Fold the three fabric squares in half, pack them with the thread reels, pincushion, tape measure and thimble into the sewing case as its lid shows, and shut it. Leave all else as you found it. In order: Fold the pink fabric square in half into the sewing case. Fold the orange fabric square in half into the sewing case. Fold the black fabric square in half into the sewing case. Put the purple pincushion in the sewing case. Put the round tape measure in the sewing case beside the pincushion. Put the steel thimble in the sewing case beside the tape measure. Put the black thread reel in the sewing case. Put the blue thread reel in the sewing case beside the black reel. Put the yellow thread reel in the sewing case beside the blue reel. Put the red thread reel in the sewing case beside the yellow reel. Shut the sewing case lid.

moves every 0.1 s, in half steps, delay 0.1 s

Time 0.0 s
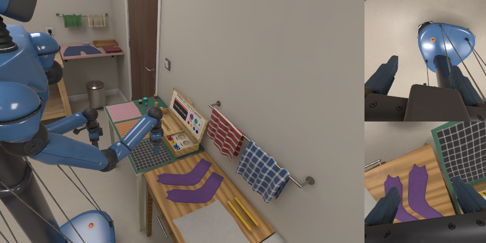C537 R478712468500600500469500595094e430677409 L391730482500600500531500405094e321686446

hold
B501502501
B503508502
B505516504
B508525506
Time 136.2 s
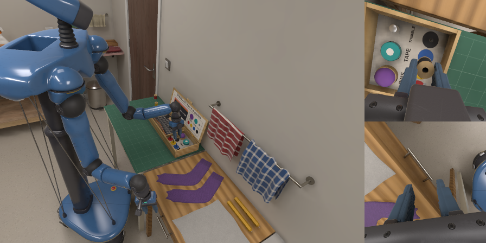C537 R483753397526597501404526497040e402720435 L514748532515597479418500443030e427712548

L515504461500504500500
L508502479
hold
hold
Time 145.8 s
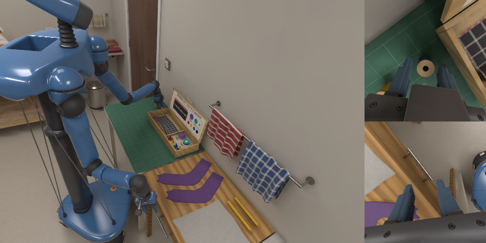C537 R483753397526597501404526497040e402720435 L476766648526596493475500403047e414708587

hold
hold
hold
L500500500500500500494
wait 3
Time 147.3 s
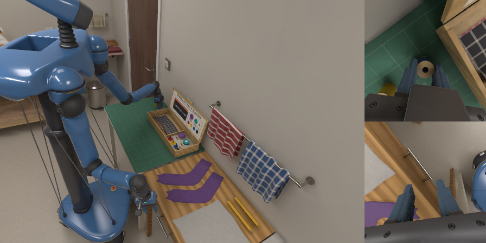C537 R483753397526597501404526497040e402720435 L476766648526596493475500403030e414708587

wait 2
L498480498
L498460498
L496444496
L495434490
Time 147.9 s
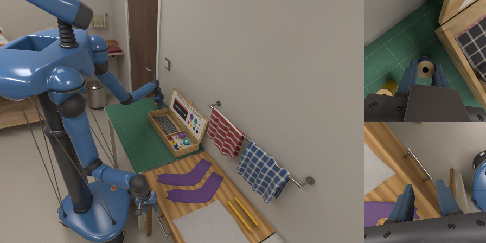C537 R483753397526597501404526497040e402720435 L476762648526596494475500403029e414709587

L492434473500502500500
L490444451
L500464432500506500500
L515482416498510500500
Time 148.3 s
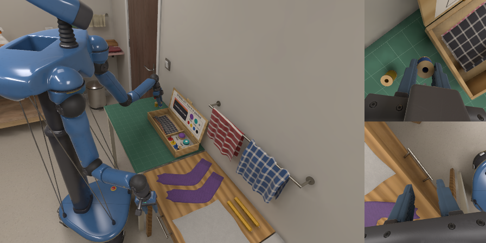C537 R483753397526597501404526497040e402720435 L474748642526596494474501403029e412711583

L524492412498512502500
L528498413500514500500
L531500415500516500500
L533500417498518500500
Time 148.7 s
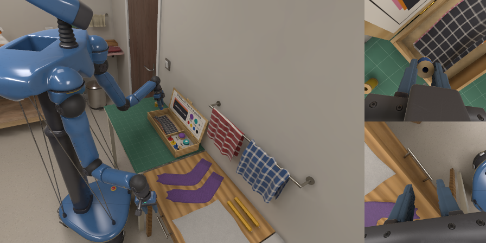C537 R483753397526597501404526497040e402720435 L478746625524597492467501406029e411714574

L533500417498518500500
L533500417500518500500
L535500417500518498500
L535500419498518498500
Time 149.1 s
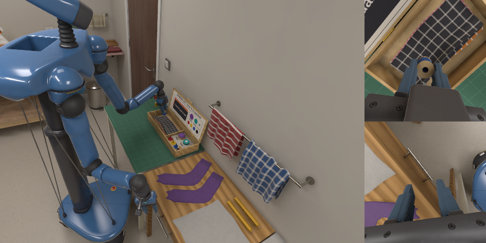C537 R483753397526597501404526497040e402720435 L485746606523597489455500411029e411716567

L533500419498520500500
L531500419500520500500
L529500417500520500500
L529498417500520500500
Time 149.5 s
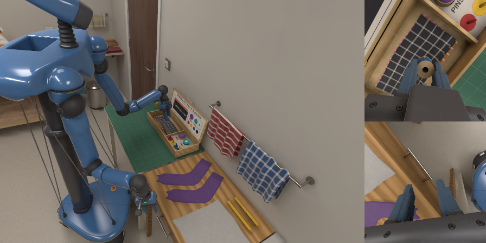C537 R483753397526597501404526497040e402720435 L494746586521597485441500419029e413716562

L527498417498520500500
L527500415498522500500
L527502415500522498500
L527502415500520498500
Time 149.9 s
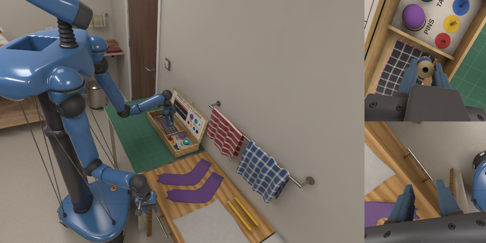C537 R483753397526597501404526497040e402720435 L500746567518597482428500430029e417716558

L527500417498518500500
L527502419498516500500
L527504423500512500500
L524506430500508500500
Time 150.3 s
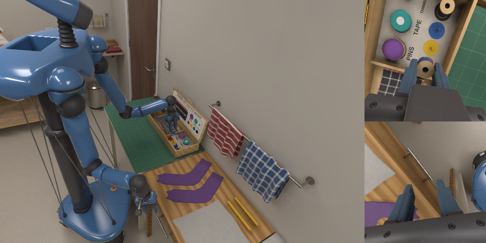C537 R483753397526597501404526497040e402720435 L505747551516597479420500440029e421714553

L519506444
L515506461500504498500
L508502479
hold
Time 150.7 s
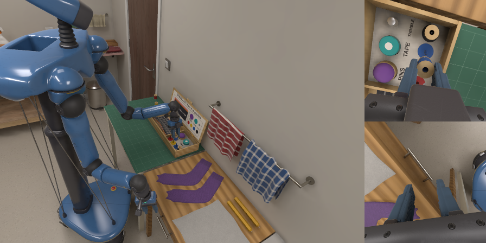C537 R483753397526597501404526497040e402720435 L510748536514597479417500444029e425713549

hold
L500498502
hold
hold
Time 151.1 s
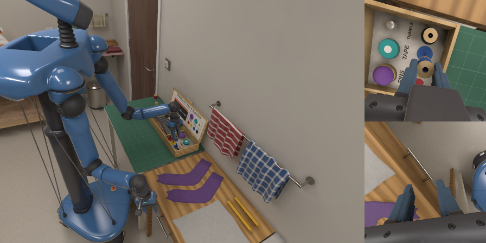C537 R483753397526597501404526497040e402720435 L511748535515597479416501445029e425713549

L502502496
L503504494
L505504492
L507508491
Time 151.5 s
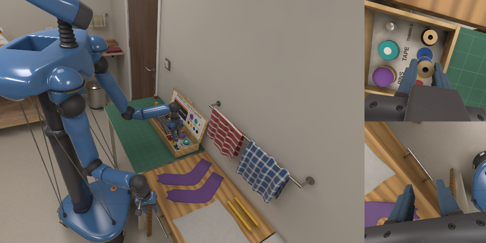C537 R483753397526597501404526497040e402720435 L512749534515597479416501445029e426712548

L505510493
L504512496
L502514498
L498516500
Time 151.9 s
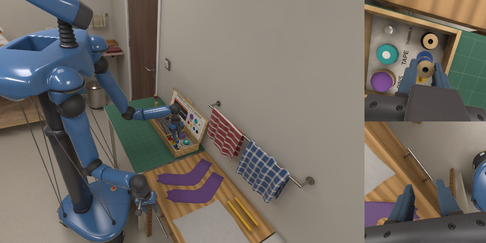C537 R483753397526597501404526497040e402720435 L513752533515597479416501445029e426712548

L498514500
L500514500
L500512500
L500508500
